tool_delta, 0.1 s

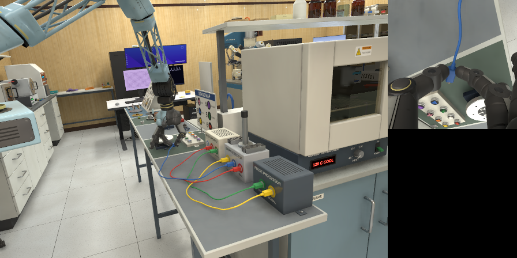R -132 390 1184, 4 99 15, -98 1 20, 8, tips 0 -17 175, 30 101 174, 0 15 177, -30 94 176. Camera 1308, -2 27 96, 100 8 0

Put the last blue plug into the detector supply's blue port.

R505477500504500518492t500529484i500499500m500457473r500501500
